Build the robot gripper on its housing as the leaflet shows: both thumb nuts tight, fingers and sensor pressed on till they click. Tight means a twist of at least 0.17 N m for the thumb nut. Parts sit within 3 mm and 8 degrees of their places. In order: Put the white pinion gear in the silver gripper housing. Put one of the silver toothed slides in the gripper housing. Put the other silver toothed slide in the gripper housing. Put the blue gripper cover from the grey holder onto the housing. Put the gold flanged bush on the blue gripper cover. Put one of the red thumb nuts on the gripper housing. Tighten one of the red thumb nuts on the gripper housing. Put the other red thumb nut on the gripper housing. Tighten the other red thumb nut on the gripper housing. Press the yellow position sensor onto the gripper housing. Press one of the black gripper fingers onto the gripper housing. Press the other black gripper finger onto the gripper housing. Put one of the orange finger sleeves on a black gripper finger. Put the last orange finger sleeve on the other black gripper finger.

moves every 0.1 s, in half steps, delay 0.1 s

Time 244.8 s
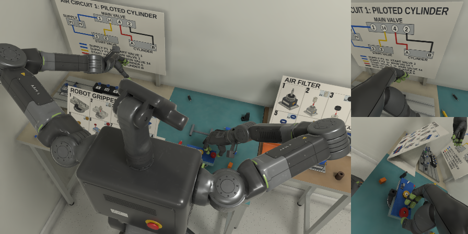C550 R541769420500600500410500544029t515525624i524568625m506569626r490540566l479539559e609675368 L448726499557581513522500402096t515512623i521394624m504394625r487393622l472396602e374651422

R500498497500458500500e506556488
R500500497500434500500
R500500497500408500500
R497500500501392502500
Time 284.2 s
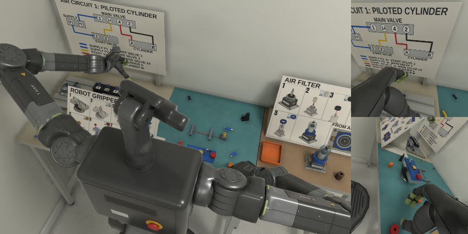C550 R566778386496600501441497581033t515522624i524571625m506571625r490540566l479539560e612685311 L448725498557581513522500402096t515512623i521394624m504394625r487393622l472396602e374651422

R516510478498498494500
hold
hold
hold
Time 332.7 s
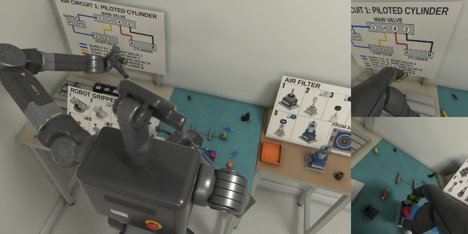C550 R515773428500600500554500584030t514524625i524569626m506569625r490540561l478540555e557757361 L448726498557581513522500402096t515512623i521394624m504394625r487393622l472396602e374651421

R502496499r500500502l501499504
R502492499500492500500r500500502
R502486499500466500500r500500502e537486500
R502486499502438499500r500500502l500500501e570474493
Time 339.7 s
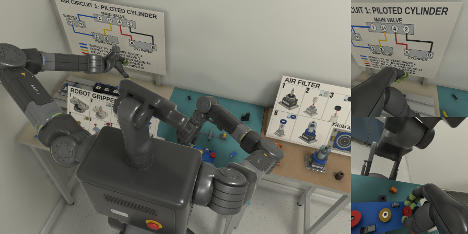C550 R515773428500600500423500437020t515528624i524564626m506564625r490540566l478539559e580726387 L448726499557581513522500402096t515512623i521394624m504394625r487393622l472396602e374651421

Rt500501500i500499500m500499500
Rt501513496i499494497m500495497r500500498l501500499
Rt503525492i498489496m499490495r500500497l501500497
Rt503531487i497486494m499487493
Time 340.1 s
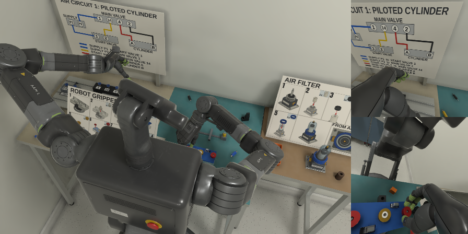C550 R515773428500600500423500437016t515530624i524561625m506562625r490540564l479539558e580726387 L448726499557581513522500402096t515512623i521394624m504394625r487393622l472396602e374651422

R500498497t503529489m499487494r500500497l501500497
R500498497500504500500i497485495m500486494r500500497
R500498497500508500500l500500498
R500498497500516500500t504529488r500500497l500500498
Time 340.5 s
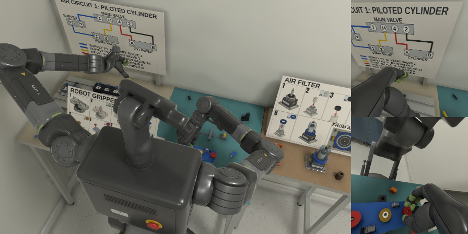C550 R515773428500600500420500439015t514531624i523561625m507561625r490540561l479539555e580726387 L448726499557581513522500402096t515512623i521394624m504394625r487393622l472396602e374651421

R500498497500526500500
R500498497500536500500r500501497l500501498
R499498498501544502500
R500498500503546500500
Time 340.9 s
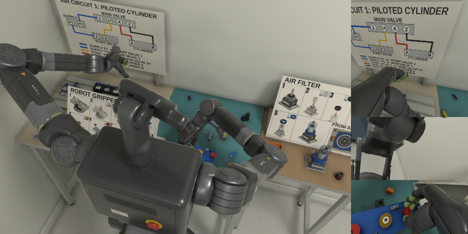C550 R515773427500600500409500458015t511531624i524560625m507562625r490541558l479540552e584727382 L448726499557581513522500402096t515512623i521394624m504394625r487393622l472396602e374651421

R500498500502548499500t509529488m498485493r500501498l500501499
R498498501500548500500e523502468
R500498503501550502500t513529488m498484492l500501499
R502498499501548502500t514529488m500486493r499502499l500501499
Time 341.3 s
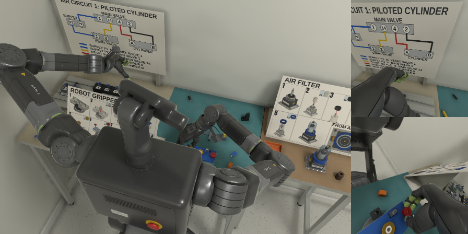C550 R515773428500600500400500490013t508532623i524561625m505559624r490541556l478541551e589728376 L448726499557581513522500402096t515512623i521394624m504394625r487393622l472396602e374651422

R502498496500548500500i498485494m500489495
R502496496500536500500
Rt515528488i497484493
hold
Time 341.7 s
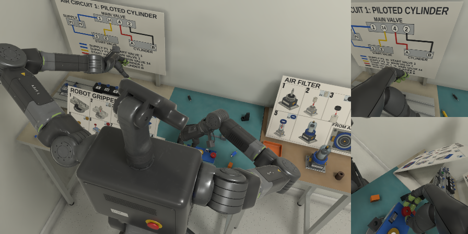C550 R515773428499600500401500514012t507533623i526560625m505560624r490543556l478542551e591729371 L448726499557581513522500402096t515512623i521394624m504394625r487393622l472396602e374651421

R499498496t517528488m501488494
hold
Rt513520493i496488496m500492496
Rt504506499i499497499m499497499
Rt499500500i500501500m499500500
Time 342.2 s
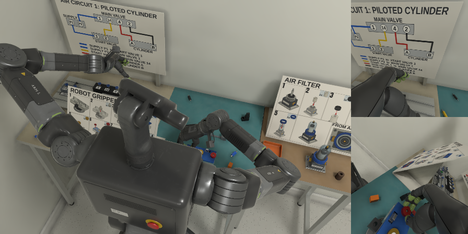C550 R515773428499600500401499515013t508532623i526561625m505560624r490543556l478542551e591730371 L448726499557581513522500402096t515512623i521394624m504394625r487393622l472396602e374651421

Rt500499500i500502500m499501500
Rt501499500i500502500m499502500
Rt502498500i500503500m500502500
Rt504494500i500506500m500507500r500499502l500499501
Rt507494500i499506500m501507500r500498504l500498504
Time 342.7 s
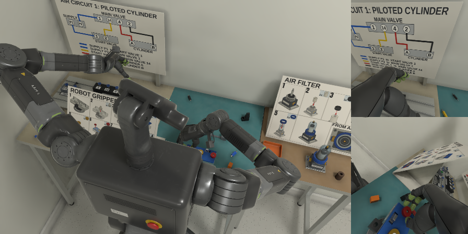C550 R515773428500600500401500515021t508528623i526565625m505564625r490543556l478542551e591730371 L448726499557581513522500402096t515512623i521394624m504394625r487393622l472396602e374651421

Rt507495501i498504500r501497505l501497504
Rt505498501r500499506l501499505
Rt502500501m501501501
Rr500500504l501500503
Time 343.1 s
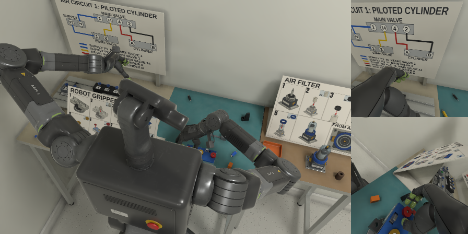C550 R515773428500600500401500515031t514523624i524569625m506569625r490541563l478539557e591730371 L448726499557581513522500402096t515512623i521394624m504394625r487393622l472396602e374651422

R502496499l501499502
Rr500500502l500500502
R500494497
R500488497r500500501l500500501
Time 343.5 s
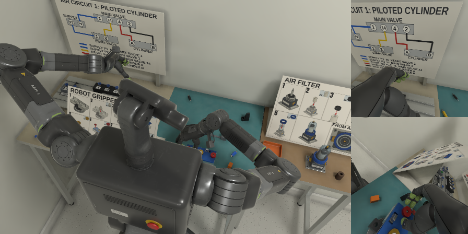C550 R515773428500600500401500515030t514524624i524569625m506570626r490540565l479539559e591729371 L448726499557581513522500402096t515512623i521394624m504394625r487393622l472396602e374651422

R502478496
R503468498500502500500
R500464497
R500468497
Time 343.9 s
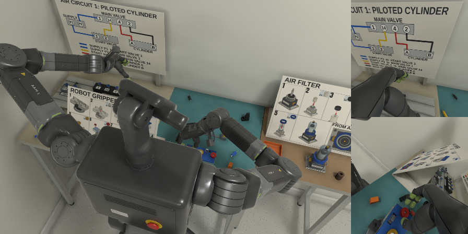C550 R515768428500600500401500515030t514524624i524569625m506570626r490540566l479539560e592728372 L448726499557581513522500402096t515512623i521394624m504394625r487393622l472396602e374651422

R500476497
R502486499
hold
R500498497
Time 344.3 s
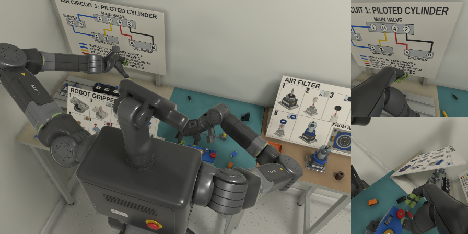C550 R515764428500600500401500515030t514524624i524569625m506570626r490540566l479539560e592726372 L448726499557581513522500402096t515512623i521394624m504394625r487393622l472396602e374651422

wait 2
Rt500499501i499503501m500499499
Rt500491502i498512503m499489492
Rt500478502i496525502m499476474
Rt501470499i494529498m500477461
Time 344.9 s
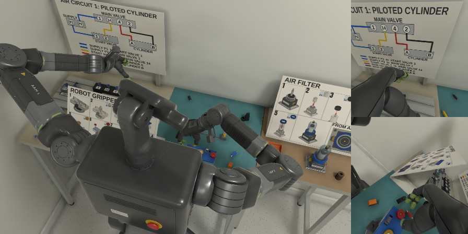C550 R515764428500600500401500515046t514508627i521589628m505550607r490540566l479539560e592726372 L448726499557581513522500402096t515512623i521394624m504394625r487393622l472396602e374651422

Rt501474496i494523495m501489463
Ri495511496m501497479
Rm500498491
Rm500499495
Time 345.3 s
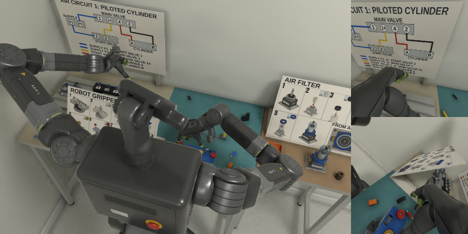C550 R515764428500600500401500515068t515489623i515601625m506543578r490540566l479539560e592726372 L448726499557581513522500402096t515512623i521394624m504394625r487393622l472396602e374651422

Rm500500496
Rt500508501i500499500
R504490499498504501500t500513502i500494500
R510482503496510501500t500517501i500491500
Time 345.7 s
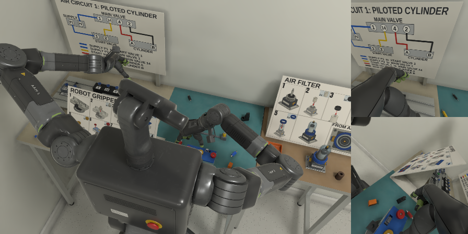C550 R515764428499600499401500516060t515495624i515597626m506543574r490540566l479539560e592726372 L448726499557581513522500402096t515512623i521394624m504394625r487393622l472396602e374651422

R530476513490520503500t500514500i500493499
R551476524484530505500t500512500i500491499
R576482535479540508500t500513500i500489500
R593492541476546511500t500513500i500488500
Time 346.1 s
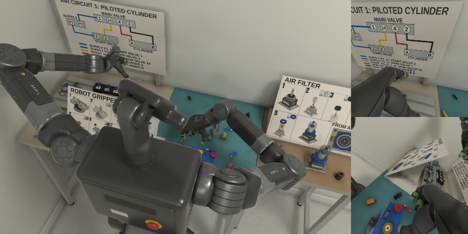C550 R524759433495599489406499535037t515512624i515585625m506543574r490540566l479539560e595723371 L448726499557581513522500402096t515512623i521394624m504394625r487393622l472396602e374651422

R602504543475552514500t500511500i500488500
R604512545476554515500t500508500i500488500
R604518545479554518500t500501500i500494500
R602522543480552520500t500505499i500492499m500500499r500500499l500500499
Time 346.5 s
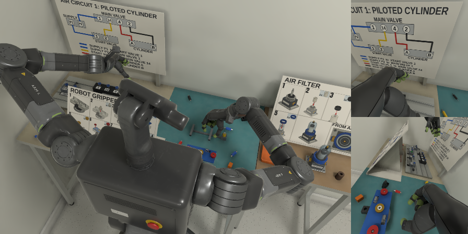C550 R544761442478595477426499567019t515523624i515571626m506543574r490540566l479539560e599722366 L448726499557581513522500402096t515512623i521394624m504394625r487393622l472396602e374651422

R601528542481552522500t500499500i500498500m500501500r499500500l501500500
R599534539484552525500t500503500i500496500r500500501
R590540537488550524500t500501500i500498500m500500501r500500501
R577546533490546523500t501514497i502486496m500500498r500500498l500501498
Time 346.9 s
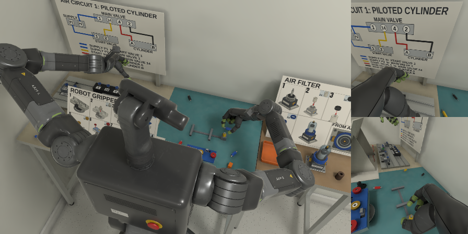C550 R562768451454586477455499589015t515525624i515567625m506544574r490540566l479539560e598724365 L448726499557581513522500402096t515512623i521394624m504394625r487393622l472396602e374651421

R548542524493536518500t500502500i500499500m500499500r500500499l499500500e491512502
R518536514496526511500t500508498i500492498m500500499r500500499l500500499
R499526506498516507500t499495502i498506502m500500501r500500501l500500501
R490520500499512506500
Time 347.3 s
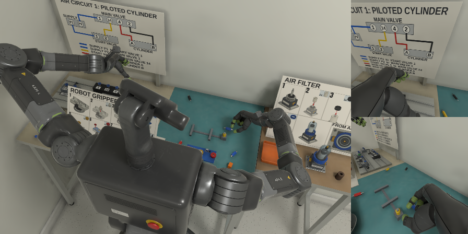C550 R568776456442580484474500596004t515532623i516560624m506543573r490540565l479539559e596727365 L448726499557581513522500402096t515512623i521394624m504394625r487393622l472396602e374651421

R492508499m500500501
Rt500498500
Ri500501500
hold
R499498498
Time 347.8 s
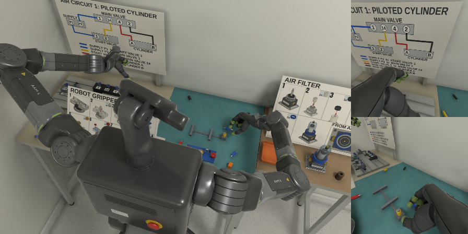C550 R567777456440579486477500597012t515527624i515566625m506543574r490540566l478539559e596728364 L448726499557581513522500402096t515512623i521394624m504394625r487393622l472396602e374651421

hold
hold
R499498498
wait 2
R490506497
R480512497501502502500
R475518496
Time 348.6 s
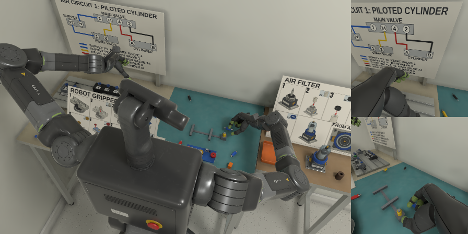C550 R565778456440579486477500597012t515527624i515566625m506543574r490540566l478539559e595729363 L448726499557581513522500402096t515512623i521394624m504394625r487393622l472396602e374651421

R475520496
R475520496
R479514496
R488508497
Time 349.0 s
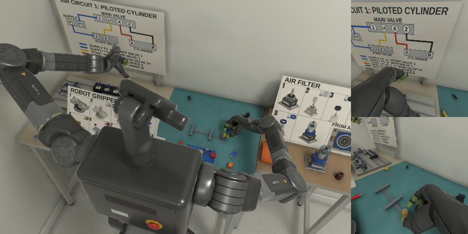C550 R560783455440579486477499597012t515527624i515566625m506543574r490540566l478539559e594732363 L448726499557581513522500402096t515512623i521394624m504394625r487393622l472396602e374651421

R493504498t500503500i500497500
Rt500505500i500495500
hold
Rt500504500i500495500
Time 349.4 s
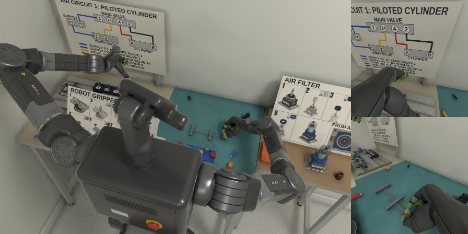C550 R559783455440579486477499597006t515531624i515562625m506543574r490540566l478539559e593732363 L448726499557581513522500402096t515512623i521394624m504394625r487393622l472396602e374651421

Rt500504500i501495500
Rt500504500i501495500
Rt500501499i500498499
Rt501505498i501494498m500500499r500500499l501500499
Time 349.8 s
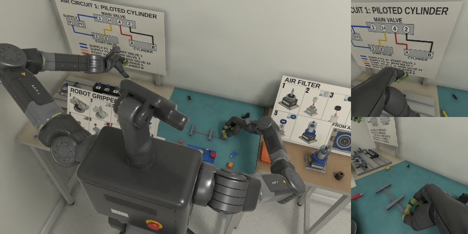C550 R559783455440579486477499597003t515533625i516559626m506543574r490540566l478539559e593732363 L448726499557581513522500402096t515512623i521394624m504394625r487393622l472396602e374651421

Rt501508497i501491497m500500497r500500497l501500497
R500494497i501492498
R500488497t501508498m500500497r500500497l501500497
R499478498i501492497m500500497r500500497l501500498
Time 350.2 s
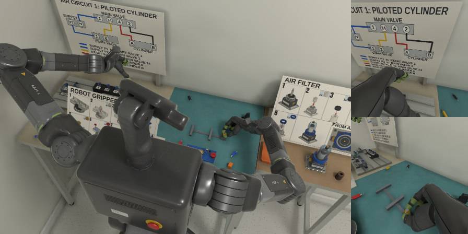C550 R559782455440579486477500597002t515534624i516558626m506544571r490540563l479539556e594732362 L448726499557581513522500402096t515512623i521394624m504394625r487393622l472396602e374651421

R499470498m500500497l500500498
R499466498m500500497r500500497l500500498
R500470497
R502480499i501493498m500500497r500501497l500501498
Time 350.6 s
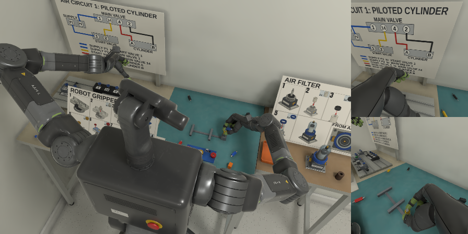C550 R559777455440579486477499597002t515533624i516558625m506544568r490540560l479539554e596730362 L448726499557581513522500402096t515512623i521394624m504394625r487393622l472396602e374651421

hold
Rm500500497r500501498l500501498
hold
Rm500501498r500501499l500501499
R498486497500496500500
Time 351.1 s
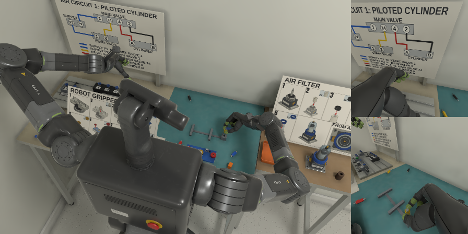C550 R559776455440579486477499597002t515534624i516558625m507544564r490541557l478541551e596729362 L448726499557581513522500402096t515512623i521394624m504394625r487393622l472396602e374651421

R496470495500488500500
R489452488500478500500m500500499r499501499
R478440477500470500500
R460438460500462497500
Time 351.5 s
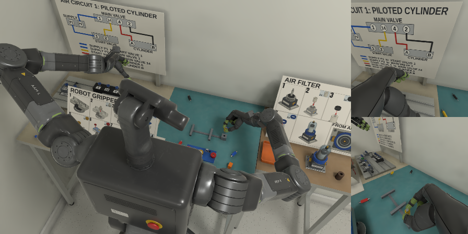C550 R557767453442579478464499593003t515534624i516558625m507545563r490542556l478541551e597726364 L448726499557581513522500402096t515512623i521394624m504394625r487393622l472396602e374651421

R443446440500456497500e512480503
R429456425500450500500e510486500
R423466417498448501500
R418476414498446501500
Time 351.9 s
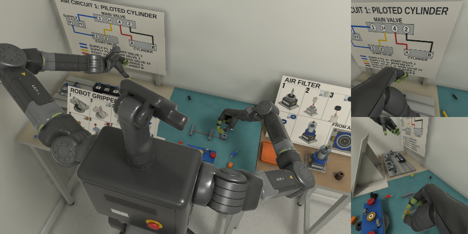C550 R547759440452579463440500580003t515534624i516558625m507545563r490542556l478541551e599724364 L448726499557581513522500402096t515512623i521394624m504394625r487393622l472396602e374651421

R417486412500446500500
R421500417500450500500
R429512426500456500500
R444528442500462500500
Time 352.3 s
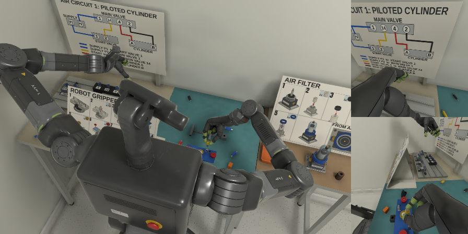C550 R530758421470580448413500550003t515534624i516558625m507545563r490542556l478541551e597726365 L448726499557581513522500402096t515512623i521394624m504394625r487393622l472396602e374651421

R460542460500466503500
R478548477498474501500
R490542490500480500500
R496528495500486500500
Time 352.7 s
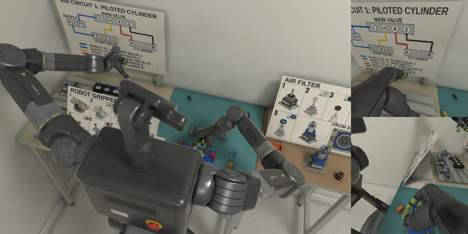C550 R525767415481579442405500532003t515534624i516558625m507545563r490542556l478541551e592731368 L448726499557581513522500402096t515512623i521394624m504394625r487393622l472396602e374651421

R500512497
hold
hold
hold
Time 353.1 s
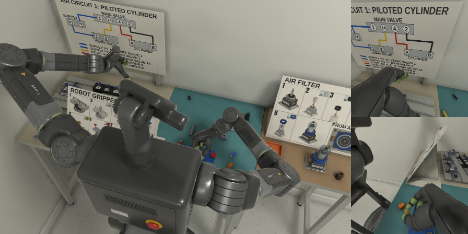C550 R525769415482579442404500529003t515534624i516558625m507545563r490542556l478541551e591731369 L448726499557581513522500402096t515512623i521394624m504394625r487393622l472396602e374651421

hold
hold
R503498498
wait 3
R494500502496500485500
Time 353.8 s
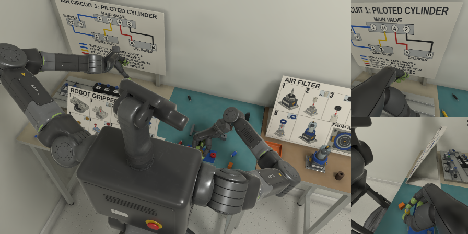C550 R525769415482579442404500529003t515534624i516558625m507545563r490542556l478541551e591731369 L448726499557581513522500402096t515512623i521394624m504394625r487393622l472396602e374651421

R488502504493500470500
R485502506490500463500e489478546
R487504502488500464500
R493504500493500478500
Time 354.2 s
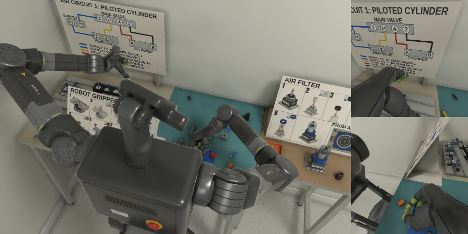C550 R523770416498578438406520529003t515534624i516558625m507545563r490542556l478541551e588728377 L448726499557581513522500402096t515512623i521394624m504394625r487393622l472396602e374651421

hold
R500502497
R499500498500500500500
R497500500
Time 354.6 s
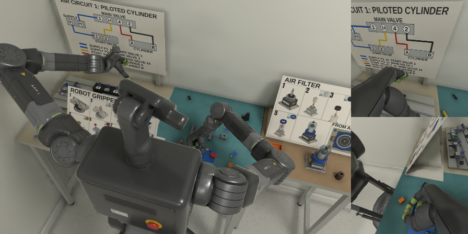C550 R523771416503577436408527528003t515534624i516558625m507545563r490542556l478541551e587728378 L448726498557581513522500402096t515512623i521394624m504394625r487393622l472396602e374651421

R497500500501500502500
R500500497504500512500
R508498494507500522500
R515500494509500528500
